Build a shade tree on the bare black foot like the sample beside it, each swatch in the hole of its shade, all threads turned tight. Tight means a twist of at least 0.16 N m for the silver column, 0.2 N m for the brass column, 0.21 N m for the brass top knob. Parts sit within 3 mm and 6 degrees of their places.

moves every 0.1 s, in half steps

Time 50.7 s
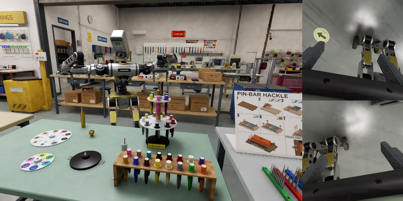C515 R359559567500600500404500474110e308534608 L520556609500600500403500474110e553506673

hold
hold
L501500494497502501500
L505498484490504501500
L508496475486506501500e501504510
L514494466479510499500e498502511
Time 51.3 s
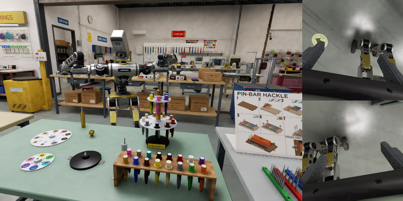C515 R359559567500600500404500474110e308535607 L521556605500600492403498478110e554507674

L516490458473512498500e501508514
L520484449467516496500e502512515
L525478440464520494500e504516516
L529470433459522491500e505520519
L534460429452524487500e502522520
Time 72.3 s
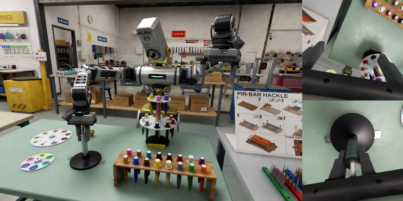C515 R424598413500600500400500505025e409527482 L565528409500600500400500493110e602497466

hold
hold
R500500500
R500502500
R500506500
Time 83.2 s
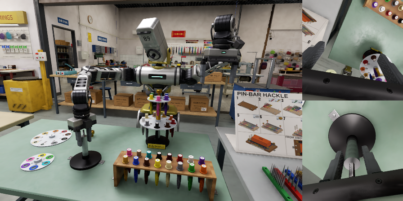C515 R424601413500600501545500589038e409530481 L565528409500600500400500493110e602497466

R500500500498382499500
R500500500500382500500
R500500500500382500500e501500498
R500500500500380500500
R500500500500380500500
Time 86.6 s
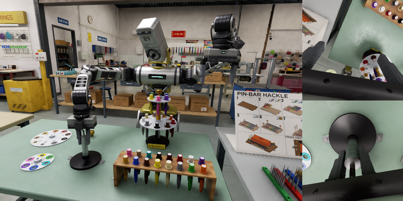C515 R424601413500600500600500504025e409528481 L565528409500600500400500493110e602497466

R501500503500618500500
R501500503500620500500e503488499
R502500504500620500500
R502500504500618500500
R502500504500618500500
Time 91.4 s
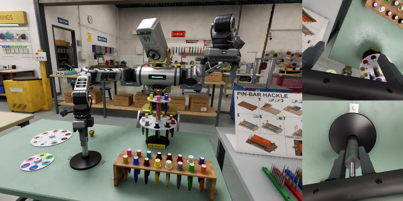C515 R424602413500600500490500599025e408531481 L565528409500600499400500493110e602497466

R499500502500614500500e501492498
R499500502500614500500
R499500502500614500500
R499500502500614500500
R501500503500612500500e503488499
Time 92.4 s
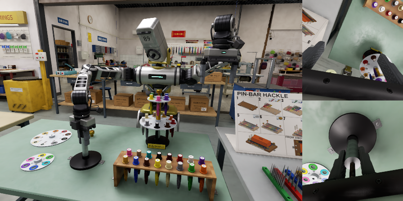C515 R424602413500600500583500444025e410527481 L565528409500600500400500493110e602497466

R501500503500612500500
R501500503500610500500e504488498
R502500504500598500500
R503500502500582500500
R503500502500574500500
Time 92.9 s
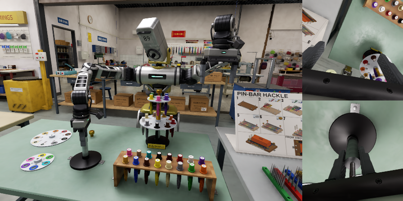C515 R424602413500600500507500400025e410525480 L565528409500600500400500493110e602497466

R502500501500574500500
R502500501500574500500
R502500501500576500500
R501500503500576500500
R501500503500574500500
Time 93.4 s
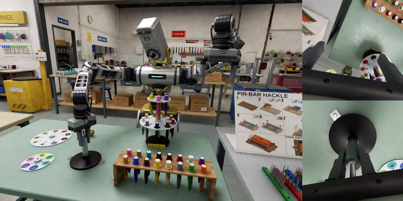C515 R424602413500600500448500415026e411524480 L565528409500600500400500493110e602497466

R499500502500576500500e505488499
R498500503500572500500
R501500503500544500500
R502500501500516500500
hold
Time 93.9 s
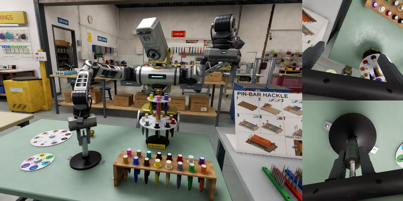C515 R424602413500600500415500447025e412522480 L565528409500600500400500493110e602497466

hold
R502500501500502500519
hold
R500500500
hold
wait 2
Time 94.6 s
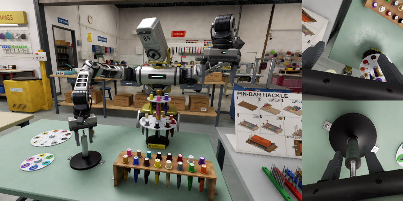C515 R424602413500600500414500448044e412522480 L565528409500600499400500493110e602497466

R500472500
R499442502
R496416502
R489410507500498500500
R475436518501496498500
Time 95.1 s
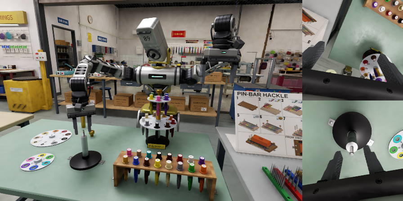C515 R423585414500600500415500448044e410515483 L565528409500600500400500493110e602497466

R458476531503492499500
R433510548502488501500
R416530561500486500500e436520562
R408538566498486499500e434532570
R407540568500484500503e440540571
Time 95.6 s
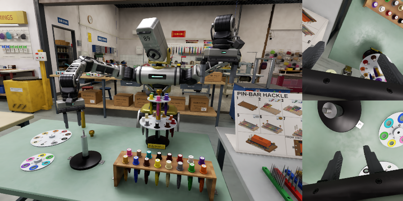C515 R407586426500600500420500440044e397517498 L565528409500600500400500493110e602497466

R407540568502484501500e451538569
R406540569500484500500
R407540568500484500500
R407540568500486500500e473536561
R407540568502486501500
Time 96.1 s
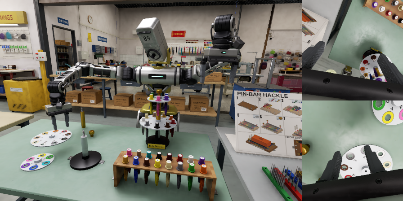C515 R379598446501600500431500428047e386527516 L565528409500600500400500493110e602497466

R406540569502484501500
R411538565500484500500
R417534559500486500500
R434526547499490502500
R456518534499492502500
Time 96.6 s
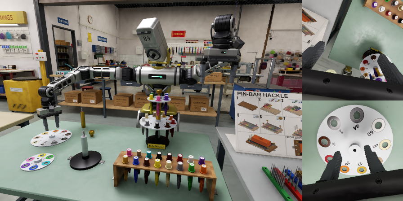C515 R356608463500600500441500419047e383532527 L565528409500600499400500493110e602497466

R478510517
hold
hold
hold
R501528498
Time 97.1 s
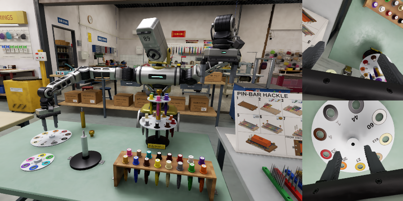C515 R353609466500600500443500418047e383533528 L565528409500600499400500493110e602497466

R501556498
R501560498
R500548500
R500526500
R500508500
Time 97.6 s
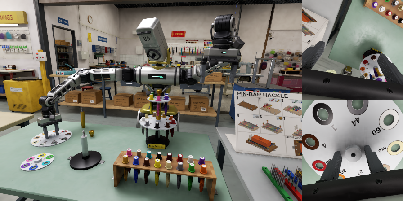C515 R353622465500600500443500418047e384536523 L565528409500600499400500493110e602497466

hold
R500500500500500500477
hold
hold
hold
R500500500500500500493
R500500500500500500504
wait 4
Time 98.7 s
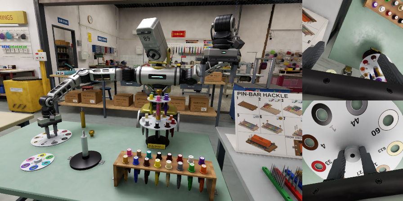C515 R353622465500600500443500418029e384536523 L565528409500600499400500493110e602497466

R501472498500496500500
R506444494500488500500
R522426483500460500500e499476513
R538424472500428500500e500476504
R546438467500412500500e500482496
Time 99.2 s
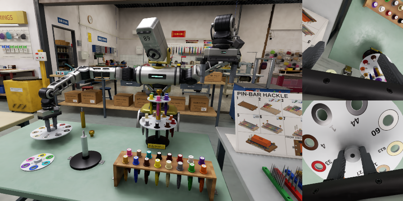C515 R358608462500600500470500405029e383532526 L565528409500600499400500493110e602497466

R550456465501406498500e504484486
R551464463500404500500
R551466463500404500500
R549466462500404500500
R551468463500404500500
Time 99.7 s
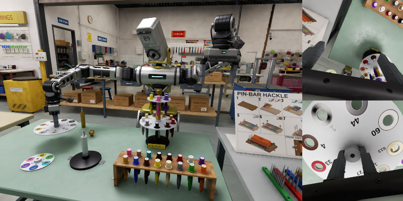C515 R371597452500600500557500418029e384528521 L565528409500600499400500493110e602497466

R551468463500404500500
R551466463501404498500
R551466463501404498500e513482468
R550468465498404499500e513482468
R550466465498404499500e513486471
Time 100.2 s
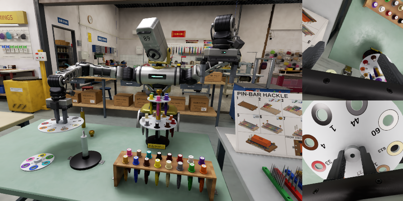C515 R385589441500600500600500496029e387525513 L565528409500600500400500493110e602497466

R550468465500404500500e516486465
R551472463500402500500
R549474462500402500500
R548478464500404500500
R550484465500404500500
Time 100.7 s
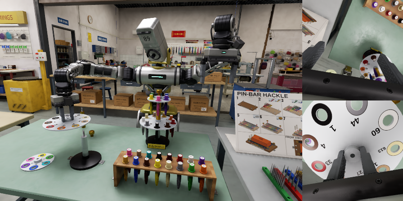C515 R399581431500600500563500578029e392522503 L565528409500600499400500493110e602497466

R550488465500404500500
R551490463498404499500e527492460
R551494463501404498500
R549496462500404500500
R550500465500404500500
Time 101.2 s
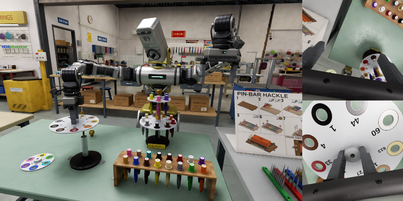C515 R413579421500600501476499597029e400521492 L565528409500600499400500493110e602497466

R549498466498406499500
R542498469498420499500
R532500475500436500500
R522506483500452500500
R516510489500468500500
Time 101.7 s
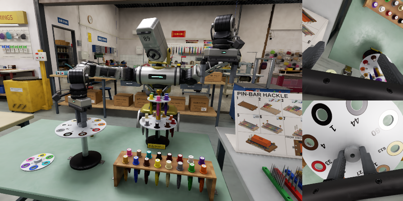C515 R423580413500600500419500559029e407523484 L565528409500600500400500493110e602497466

R508506495500484500500
hold
R500498500
R500498500500500500500
hold
R500500500
R500502500
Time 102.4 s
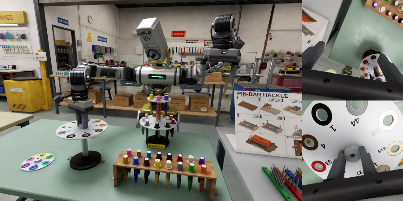C515 R424581413500600500415500553029e408524483 L565528409500600500400500493110e602497466

R500506500500498500500
R500506500
R500508500
R500508500
R500508500
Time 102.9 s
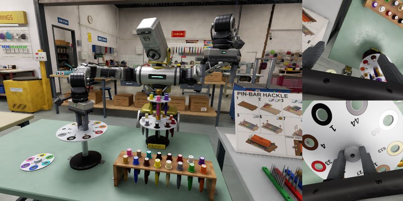C515 R424583413500600501415500552029e408525483 L565528409500600500400500493110e602497466

R502508501
R500510500
R500508500
R500508500
R502508501
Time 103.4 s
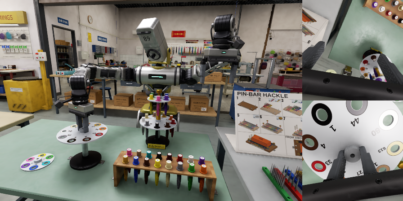C515 R424586413500600501415500552029e408526482 L565528409500600500400500493110e602497466

R500508500
R500508500
R500508500
R500508500
R500508500
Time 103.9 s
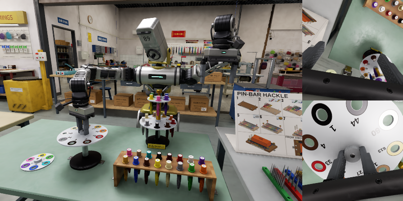C515 R424589413500600500415500552029e408527482 L565528409500600500400500493110e602497466

R500508500
R500508500e502494501
R500508500e501498498
R500506500e500500500
R500506500e500502500
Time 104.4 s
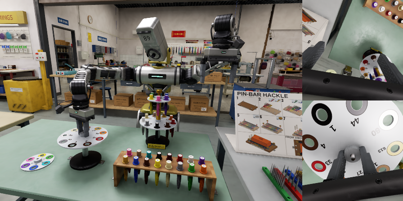C515 R424591413500600500415500552029e408527482 L565528409500600499400500493110e602497466

hold
R500504500500500500500
hold
R500500500
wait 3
R500500500500500500519
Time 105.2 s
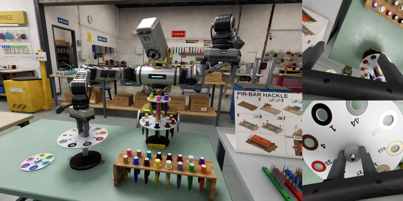C515 R424591413500600500415500552029e408527482 L565528409500600499400500493110e602497466

hold
hold
hold
hold
R499478502
R497452510
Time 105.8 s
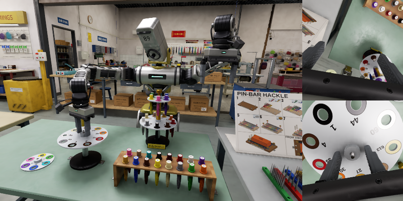C515 R424588413500600500415500552048e408527482 L565528409500600500400500493110e602497466

R484446537
R468456572
R455476597
R450494613
R447504618
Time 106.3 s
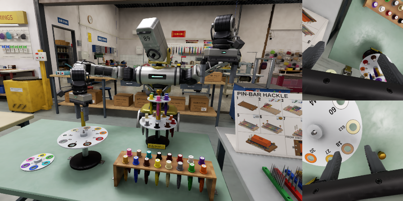C515 R415580433500600500415500552048e393523502 L565528409500600500400500493110e602497466

R447506618502500501497
R447508618
R447508618
R446506619
R446506619
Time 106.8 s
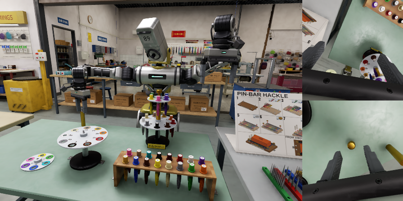C515 R400582469500600500415500552045e382530535 L565528409500600500400500493110e602497466

R448506620
R447506618e521550623
R449508614
R452508606501500498500
R462510585e536520580
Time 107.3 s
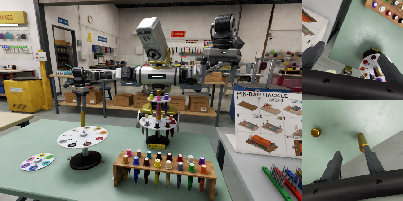C515 R386583499500600499415501552045e389543568 L565528409500600500400500493110e602497466

R476512555e525500551
R485508528e513494524
R494504510e504492509
Re500500500
hold
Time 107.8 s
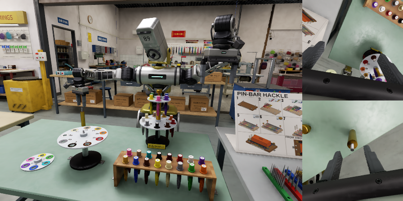C515 R384585504500600500415500552045e392543575 L565528409500600500400500493110e602497466

hold
R500526500
R501550498
R500564500
R500568500
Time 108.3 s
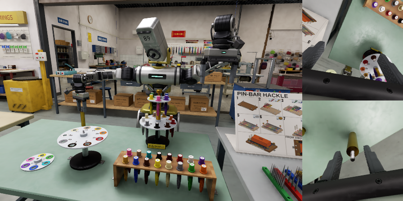C515 R384596504500600500415500552045e393542576 L565528409500600500400500493110e602497466

R500558500
R500542500e499502497
R500522500e500504500
Re500502500
R500500500
hold
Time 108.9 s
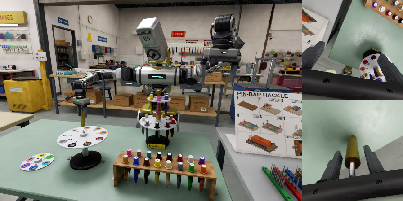C515 R384604504500600500415500552045e393542576 L565528409500600500400500493110e602497466

R500500500500500500475
hold
hold
hold
hold
R500500500500500500493
R500500500500500500504
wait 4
R501472498
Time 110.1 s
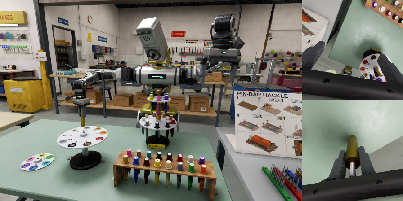C515 R384604504500600500415500552025e393542576 L565528409500600499400500493110e602497466

R503444490
R516424465500496500500e482496468
R529418438500490500500e469492436
R536428414500488500500e461478411
R543444402500486500500e461466394
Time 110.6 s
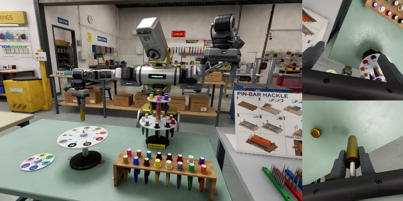C515 R388587495500600500412500548025e387539563 L565528409500600499400500493110e602497466

R546450397500486500500
R547450395499486502500
R547450395499486502500
R546452397500486500500e505454388
R546452397498486499500e515456390
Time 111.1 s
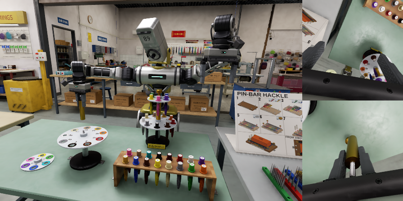C515 R402572463500600501406500535025e383528531 L565528409500600499400500493110e602497466

R545448396497486501500e526458392
R546452397500484500500e536462395
R546450397500484500500e546462397
R546450397497486501500
R545450399497486501500
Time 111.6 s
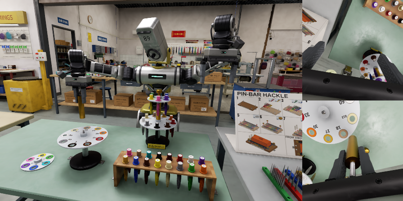C515 R415558434500600501402500521025e394518502 L565528409500600499400500493110e602497466

R543454402500486500500
R540458412500488500500
R529468433499490502500
R518478455497494501500
R508488479
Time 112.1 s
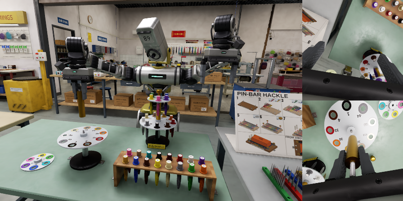C515 R424549413500600500401500511025e413512482 L565528409500600499400500493110e602497466

R501496494500498500500
hold
hold
R498518499
R498538499
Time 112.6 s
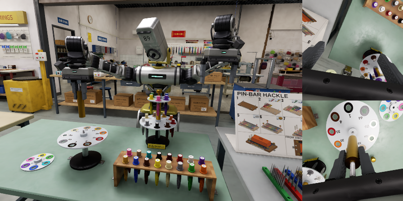C515 R424550412500600500401500510025e413513481 L565528409500600499400500493110e602497466

R498552499
R500558500
R499550502
R499538502
R500518500
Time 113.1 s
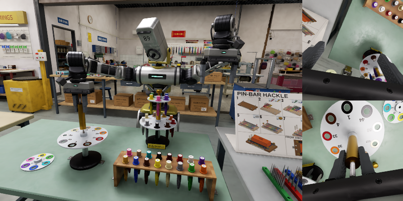C515 R424564413500600500401500510025e410519482 L565528409500600500400500493110e602497466

R500504500
hold
R502498501
hold
R500500500
R500504500
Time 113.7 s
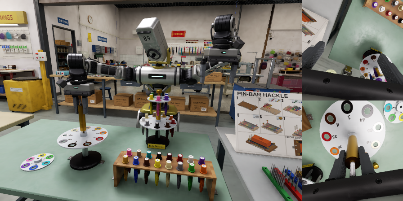C515 R424565412500600500401500510025e409519482 L565528409500600500400500493110e602497466

R500506500
R500506500
R500506500
R502506501
R502506501
